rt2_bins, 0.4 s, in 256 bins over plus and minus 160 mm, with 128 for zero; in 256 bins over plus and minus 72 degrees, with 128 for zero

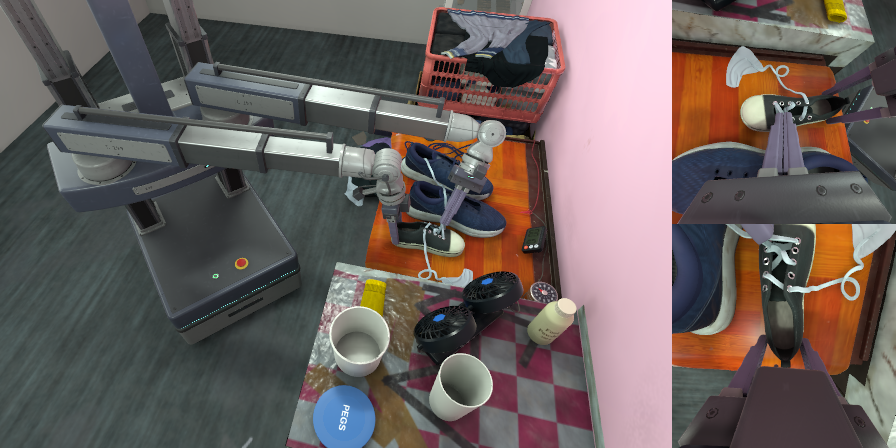R 570 415 32, 15 14 -98, 69 -72 0, 48. L 630 520 78, 23 -58 -78, -69 -66 29, 0. Camera 1034 -57 912, -52 31 -80, 53 85 -1

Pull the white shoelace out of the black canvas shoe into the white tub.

0 128 128 128 128 128 128 131 125 131 129 127 127 128 255
